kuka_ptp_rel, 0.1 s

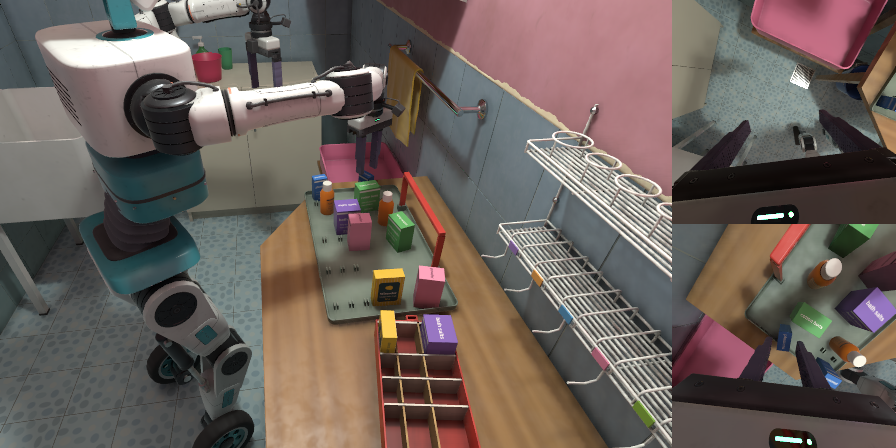R joints 93 22 -106 63 -80 78 128, 583 -166 105, 0 0 -100, -100 -2 0, 44. L joints 96 44 -85 85 -87 99 -138, 521 257 226, 0 0 -100, 0 -100 0, 128. Torso joints 387. Base. Camera -160 -888 687, 52 60 -61, 76 -65 2

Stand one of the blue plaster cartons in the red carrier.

R: PTP_REL {A1 -0.45, A2 -0.05, A3 -0.09, A4 -0.26, A5 -0.19, A6 -0.39, A7 -0.17}
L: PTP_REL {A1 0.00, A2 -0.03, A3 0.00, A4 -0.05, A5 0.00, A6 0.00, A7 -0.01}
